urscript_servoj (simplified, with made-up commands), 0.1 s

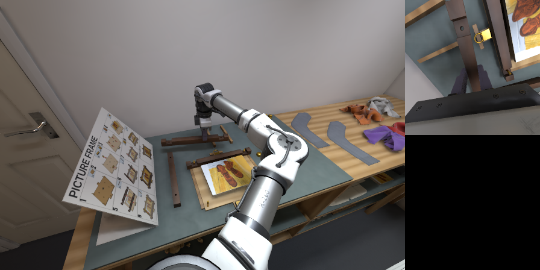R joints 61 96 -87 82 -84 94 121, 791 -202 953, 0 -1 -100, -98 17 0, 25. Torso joints 626. Base. Camera 252 -25 1427, 74 -23 -64, -30 -96 0
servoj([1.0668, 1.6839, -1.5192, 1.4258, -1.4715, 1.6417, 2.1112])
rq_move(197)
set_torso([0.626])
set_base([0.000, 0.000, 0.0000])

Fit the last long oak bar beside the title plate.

servoj([1.2250, 1.6885, -1.5013, 1.6104, -1.4516, 1.6451, 2.1054])
rq_move(255)
set_base([0.000, 0.000, 0.0001])
